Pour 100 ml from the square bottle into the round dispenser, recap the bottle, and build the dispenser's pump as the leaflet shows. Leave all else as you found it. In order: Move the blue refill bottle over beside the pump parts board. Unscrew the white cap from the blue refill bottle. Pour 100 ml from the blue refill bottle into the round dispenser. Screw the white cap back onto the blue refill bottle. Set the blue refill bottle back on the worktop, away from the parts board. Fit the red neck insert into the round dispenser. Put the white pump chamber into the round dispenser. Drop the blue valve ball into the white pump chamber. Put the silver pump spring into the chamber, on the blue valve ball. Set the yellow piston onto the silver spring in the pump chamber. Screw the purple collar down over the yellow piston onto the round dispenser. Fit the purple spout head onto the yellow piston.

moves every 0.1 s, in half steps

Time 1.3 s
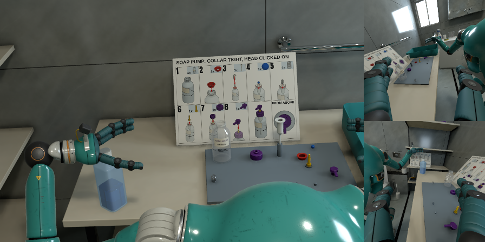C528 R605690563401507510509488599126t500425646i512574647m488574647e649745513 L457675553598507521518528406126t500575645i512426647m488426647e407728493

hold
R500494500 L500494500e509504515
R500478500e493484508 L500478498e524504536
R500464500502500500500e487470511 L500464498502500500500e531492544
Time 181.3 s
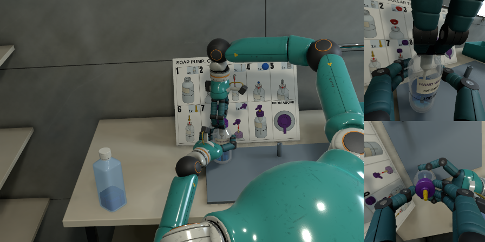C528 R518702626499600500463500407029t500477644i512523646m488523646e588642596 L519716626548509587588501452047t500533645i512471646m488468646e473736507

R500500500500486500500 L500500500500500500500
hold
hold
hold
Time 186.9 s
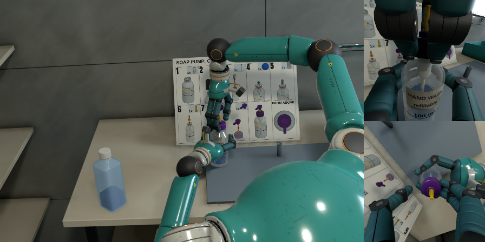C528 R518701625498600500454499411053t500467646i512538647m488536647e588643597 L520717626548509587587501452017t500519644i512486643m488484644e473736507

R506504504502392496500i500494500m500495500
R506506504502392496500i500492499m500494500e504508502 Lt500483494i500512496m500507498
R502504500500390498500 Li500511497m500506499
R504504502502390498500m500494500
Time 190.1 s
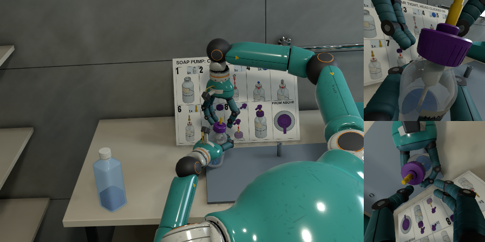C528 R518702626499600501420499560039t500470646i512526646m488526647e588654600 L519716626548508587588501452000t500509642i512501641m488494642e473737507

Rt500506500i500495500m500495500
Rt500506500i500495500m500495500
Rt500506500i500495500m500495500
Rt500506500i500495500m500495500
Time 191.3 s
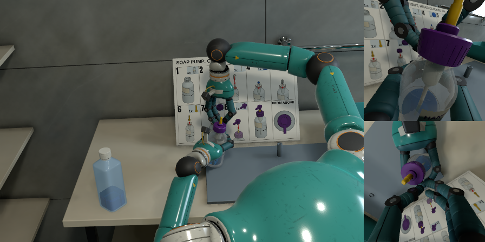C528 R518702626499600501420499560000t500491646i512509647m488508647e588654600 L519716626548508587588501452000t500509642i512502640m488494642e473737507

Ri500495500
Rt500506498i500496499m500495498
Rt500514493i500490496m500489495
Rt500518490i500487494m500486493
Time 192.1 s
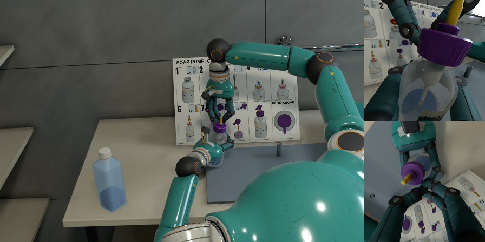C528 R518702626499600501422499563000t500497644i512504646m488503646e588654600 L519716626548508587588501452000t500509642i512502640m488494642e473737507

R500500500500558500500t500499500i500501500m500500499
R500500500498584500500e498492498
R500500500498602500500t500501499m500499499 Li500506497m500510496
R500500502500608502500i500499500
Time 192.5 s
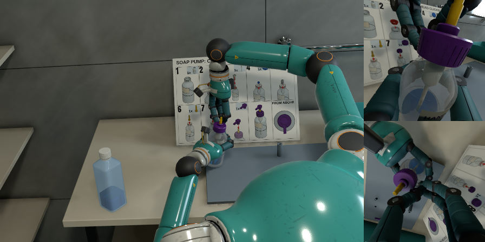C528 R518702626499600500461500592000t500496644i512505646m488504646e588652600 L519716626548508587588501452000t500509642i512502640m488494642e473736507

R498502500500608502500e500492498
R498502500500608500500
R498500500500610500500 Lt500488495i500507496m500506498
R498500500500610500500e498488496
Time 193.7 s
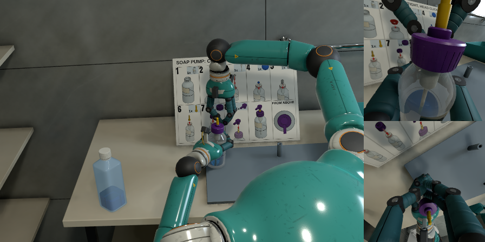C528 R518702626499600500583501444000t500496644i512505646m488504646e588647598 L519716626548508587588501452000t500508642i512501640m488497641e473736507

R500500498500608502500
R500500498500608502500
R498500498500608500500
R496500498498610500500t500501499e497486494
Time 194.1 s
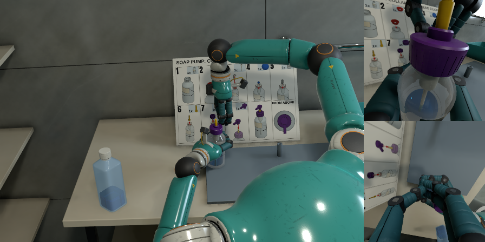C528 R519702627499600501517501401000t500496645i512505646m488503646e588645598 L518717626548508587588500452000t500508642i512501640m488497641e472737507

R496502496500610502500m500500499
R496502496500608500500t500501499
R498502496498608500500t500502499m500500499
R498502498500610500500m500499500e497486494
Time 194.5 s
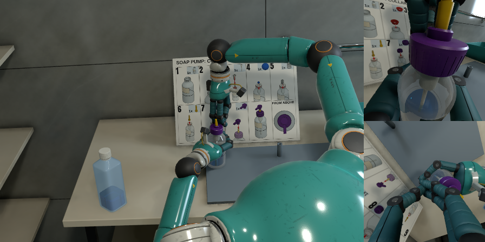C528 R519702626499600500439500421000t500495645i512502645m488504646e588643597 L518717626548508587588500452000t500508642i512501640m488497641e472737507

R496502498500610500500
R494500496500608502500
R496502498500588500500t500502499
R498502498500550500500
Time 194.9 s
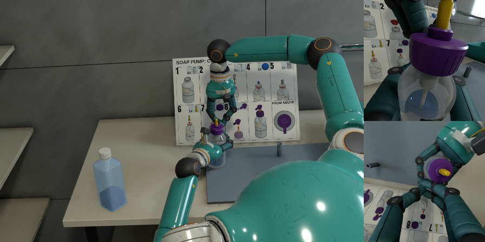C528 R518702626499600500401499485000t500495645i512503646m488504646e587640596 L519716626548508587587500452000t500508642i512501640m488497641e472737507

R498500498500518500500m500498499
hold
hold
hold
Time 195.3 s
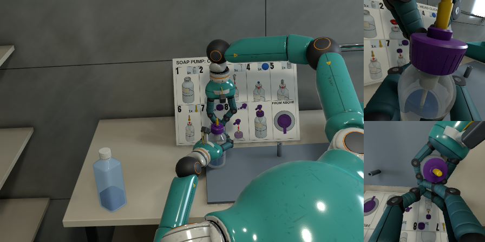C528 R518702626499600500400499493000t500495644i512504646m488503646e587640596 L519716626548508587588501452000t500508642i512501640m488497641e473736507

Rt500495501i500506501m500505501
Rt500482501i500517501m500517501
Rt500473501i500524501m500524501
Rt500477500i500524500m500523500
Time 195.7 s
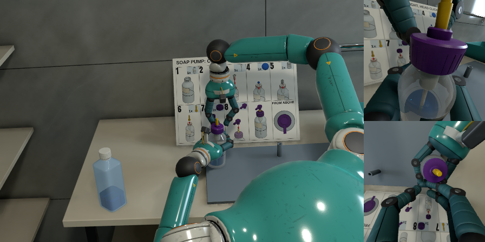C528 R518702626499600500400499493019t500480646i512516647m488516647e587640596 L519716626548508587588501452000t500508642i512501640m488497641e473736507

Ri500521499
Ri500516499
Rt500499500i500506500
R502500500500498500500i500498500 Lt500489495i500509495m500505498
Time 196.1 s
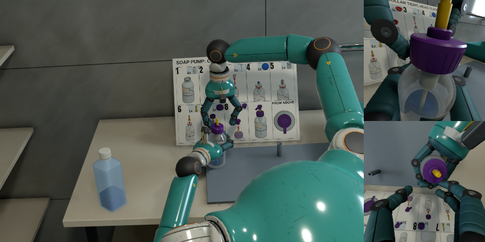C528 R518702626499600500400499493049t500467645i512537646m488531647e587640596 L519716626548508587588501452000t500508642i512501640m488497641e473736507

R502500500500480500500
R500500500500456500500i500496500e500500500
R500500500500426500500
R500500500500404500500i500497501
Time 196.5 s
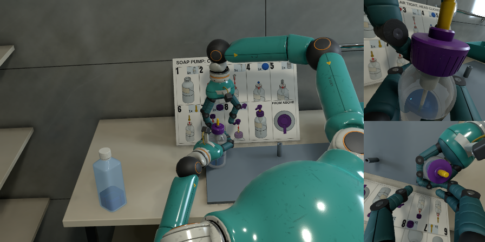C528 R518702626498600500408499462048t500467645i512535646m488531647e587641596 L519716626548508587587501452000t500508642i512502640m488497641e473737507

R504502498500394498500i500495500
R506502495500388496500
R509504493500386496500i500493500e506508502 Lt500484492i500502500
R513508493501386494500i500495500e510506501
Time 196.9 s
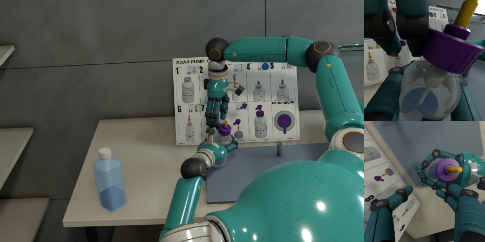C528 R516701627497600501462500407046t500467645i512530646m488531647e587643597 L522717625547508588588504453000t500511642i512504639m488495642e475738506

R518510496501386494500e510510505
R522512498501386494500
R524512500502384494500i500508501
R524514502502384494500i500514502
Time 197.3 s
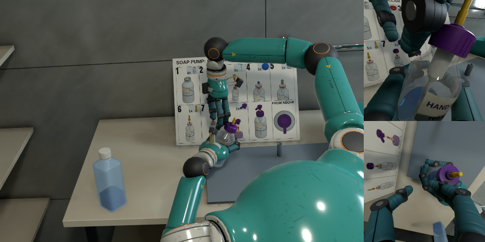C528 R516700626497600500542501409037t500467645i512513643m488531647e586645598 L522718626546510588588507454000t500515643i512504640m488493642e476737507

R522516504502386496500i500523504
R522518504502388496500i500526504m500508501e516510503
R522518504504388496500i500528504m500516503
R520518506504388496500i500527504m500524505
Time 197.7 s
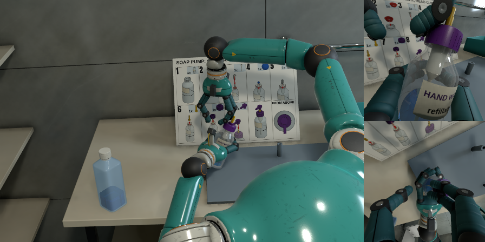C528 R516700625497600500595502470031t500467645i512521644m488511641e586647598 L522719626547511588588506452001t500516644i512502640m488494642e475737507

R519518508502388496500i500528503m500531507
R518520506502388496500i500510501m500539509
R516520503502390496500i500493499m500546509e514512503
R518518506502390496500i500487499m500552509e512510503
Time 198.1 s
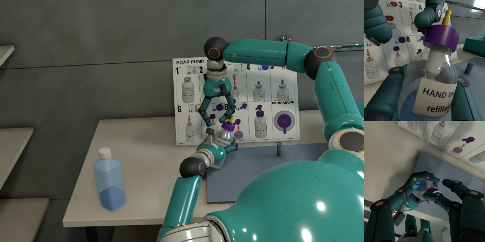C528 R516700625498600500587502550039t500467645i512542647m488505638e586649599 L521719627547511587587505452001t500516645i512501641m488495642e474737507

R518518506502390496500m500558508e510512505
R520518506502392496500i500494500m500563506e514514505
R521518508502392496500m500563503e514514505
R523518510502392496500m500559499e514516505
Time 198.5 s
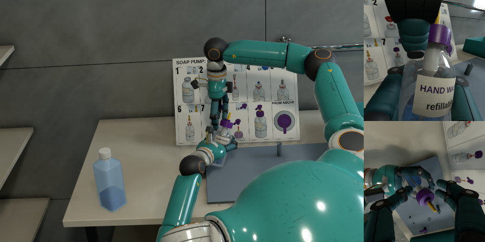C528 R517701626499600501523500597058t500465646i512532647m488548648e587651600 L520717627547511587588504452000t500510643i512499642m488497641e473736508

R508508503500390498500m500501499e506510502 Lt500484493i500508496m500506498
R508506503502392498500t500505500m500471502
R504502504502390500500t500507500m500466503
R502500502502394500500t500507499m500478500
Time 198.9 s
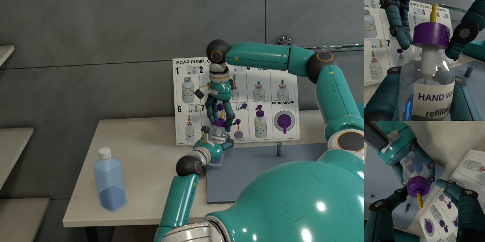C528 R518702626499600500453499588058t500464646i512532647m488548647e588653600 L519716627548509588588501452000t500509643i512499642m488497641e473736507

R500498500502430500500t500505499m500489500
R500500500500468500500t500501500 Lt500486493i500509496m500507497
Rt500498500m500498500
hold
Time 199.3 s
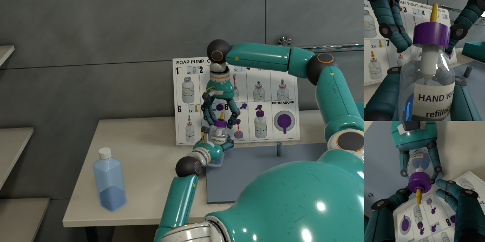C528 R518702626499600500420499560046t500469645i512531647m488532647e588654601 L519716626548508587588501452000t500509642i512499641m488498641e473736507

hold
hold
Rt500503500i500496500m500496500
Rt500505500i500495500m500495500
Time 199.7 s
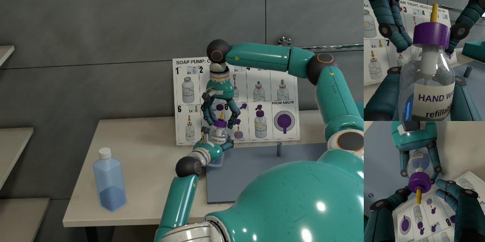C528 R518702626499600500420499560046t500468645i512531647m488531647e588654601 L519716626548508587588501452000t500509642i512499641m488498640e473736507

Ri500495500m500495500 Lt500487495
Rt500505500i500495500m500494500
Rt500505500i500495500m500494500
Rt500505500i500495500m500494500
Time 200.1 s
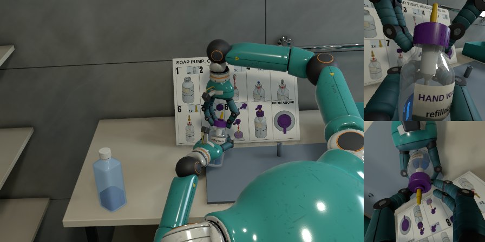C528 R518702626499600500420499560034t500473645i512525647m488524647e588654601 L519716626548508587588501452000t500510643i512499641m488498640e473736507

Rt500499500i500495500m500494500
Ri500495500m500494500
Ri500495500m500494500
Ri500495500m500494500
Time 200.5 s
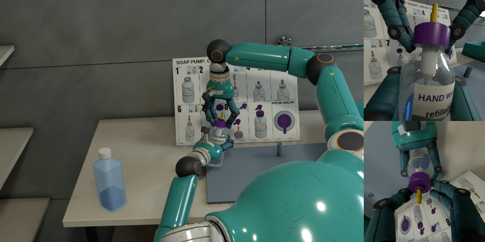C528 R518702626499600500420499560029t500473646i512519647m488518647e588654601 L519716626548508587588501452000t500509643i512499641m488498640e473736507

Ri500495500m500494500
Ri500499500m500494500
Rm500494500
Rm500494500
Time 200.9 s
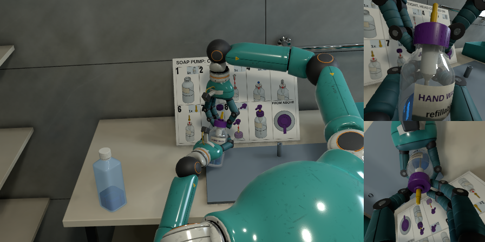C528 R518702626499600500420499560025t500472646i512517647m488511647e588654601 L519716626548508587588501452000t500509643i512499641m488498640e473737507

Rm500494500
Rt500504499i500496499m500497499
Rt500513496i500489496m500492495
Rt500516495i500487495m500491494
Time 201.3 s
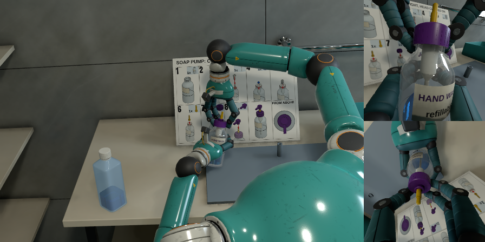C528 R518702626499600500420499560019t500474645i512517647m488505646e588654601 L519716626548508587588501452000t500509643i512499641m488498640e473737507

Rt500513496m500493496 Li500510495m500508497
Rt500511497i500486496m500496499
Ri500486495m500498500
Rm500498500
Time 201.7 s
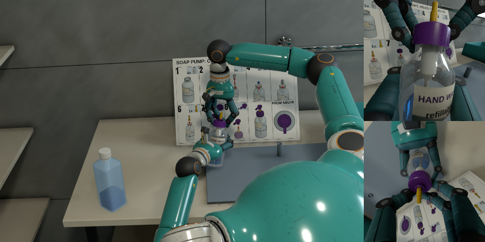C528 R518702626499600500420499560010t500479644i512515646m488498642e588654601 L519716626548508587588500452000t500509643i512500641m488498640e472737507

Rt500510497i500485495m500498500
R500498498500502498500
R500498498500520498500t500511496i500484494m500498499
R498498500500544500500t500509497i500485494m500499500
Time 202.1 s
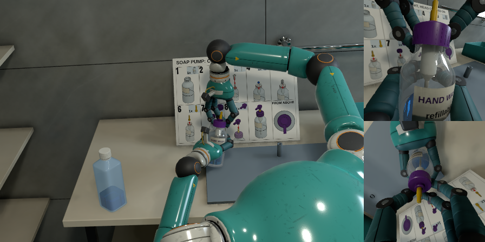C528 R518702626499600501424499565008t500480644i512514647m488496642e588654601 L519716626548508587588500452000t500509643i512500641m488499640e473737507

R498500500500572502500t500512496i500483494m500497499e498490498
R498500500498596502500t500516494i500485494m500496498
R496500498498608502500t500517493i500486494m500494497 Lt500489495
R496500500500610500500t500517491i500487493m500493495
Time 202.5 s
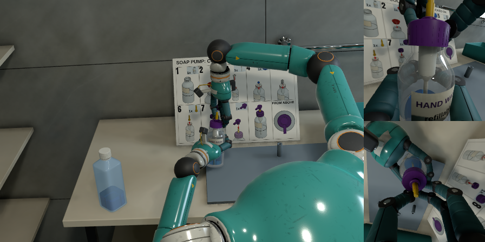C528 R519702626499600500479500598000t500487642i512503643m488494641e589653600 L517717626548508587588499452000t500508643i512499641m488499640e472737507

R494500501500610500500t500518491i500488494m500491494e494486496
R492500503500608502500t500517491i500490494m500490493
R500500500500500500500t500518491i500489495m500486493 L500500500500500500500t500491496i500510496
Rt500518491m500488493 Lt500486492i500509497m500502500
